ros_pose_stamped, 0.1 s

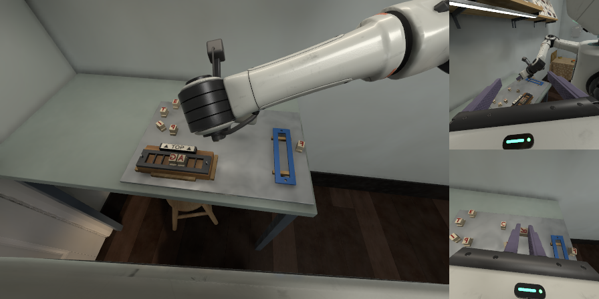R 518 2 123, 76 -13 -64, -15 -99 2, 21. L 253 290 347, 55 -82 -18, -82 -57 6, 128. Base. Camera 143 4 443, 59 3 -80, 5 -100 0
right_pose: {position: {x: 0.5184, y: 0.0016, z: 0.1228}, orientation: {x: 0.904, y: -0.065, z: 0.422, w: 0.042}}
right_gripper: {position: 0.0207}
left_pose: {position: {x: 0.2533, y: 0.2903, z: 0.3475}, orientation: {x: 0.688, y: -0.340, z: 0.557, w: 0.318}}
left_gripper: {position: 0.1280}
base: {forward: 0.0000, left: 0.0000, turn_left: 0.000}

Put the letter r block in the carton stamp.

right_pose: {position: {x: 0.5058, y: 0.0115, z: 0.1231}, orientation: {x: 0.906, y: 0.007, z: 0.424, w: 0.010}}
right_gripper: {position: 0.0000}
left_pose: {position: {x: 0.2533, y: 0.2902, z: 0.3475}, orientation: {x: 0.689, y: -0.340, z: 0.556, w: 0.317}}
